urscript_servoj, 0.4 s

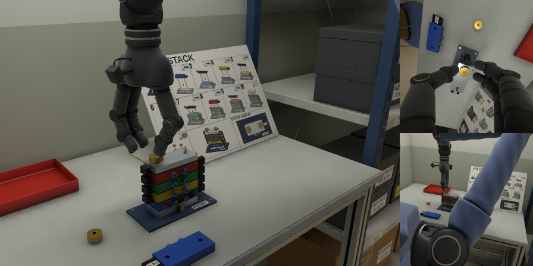R joints 143 27 -117 112 -72 42 164, 644 -92 162, 1 0 -100, 99 11 1, 31, tips 0 -28 176, 15 26 178, -15 26 178. Torso joints 413. Base. Camera 152 331 427, 61 -71 -36, -76 -65 0
servoj([2.4923, 0.4727, -2.0432, 1.9584, -1.2585, 0.7318, 2.8651])
rq_move(203)
set_thumb([0.000, -0.028, 0.176])
set_index([0.015, 0.026, 0.178])
set_middle([-0.015, 0.026, 0.178])
set_torso([0.413])
set_base([0.000, 0.000, 0.0000])

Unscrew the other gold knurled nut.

servoj([2.4699, 0.5055, -2.0422, 1.9913, -1.2639, 0.7018, 3.0016])
set_index([0.015, 0.025, 0.178])
set_base([0.000, 0.000, 0.0002])
